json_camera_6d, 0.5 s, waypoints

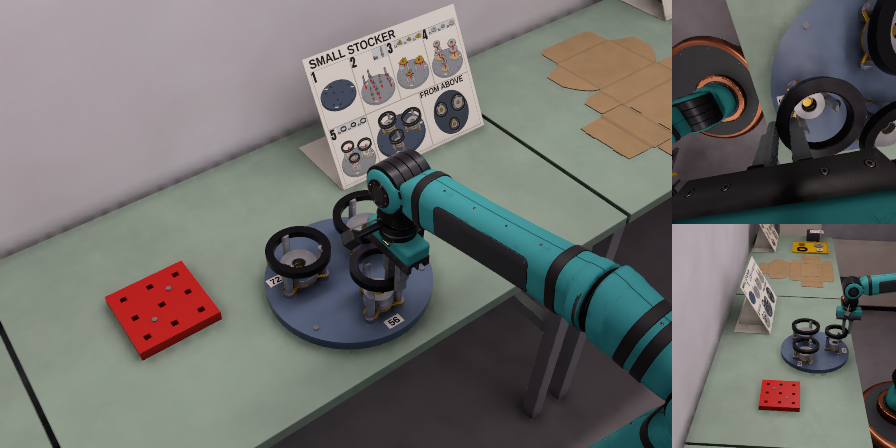R 104 97 1286, 2 72 69, -57 -56 60, 16. Camera 1899, -2 -72 -69
{"arm": {"position": [0.104, 0.097, 1.286], "rotation": [-0.819, 0.409, -0.401, -0.573, -0.558, 0.601], "gripper": 0.016}}

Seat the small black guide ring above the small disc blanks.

{"arm": {"position": [0.104, 0.106, 1.294], "rotation": [-0.819, 0.410, -0.401, -0.573, -0.558, 0.600], "gripper": 0.000}}
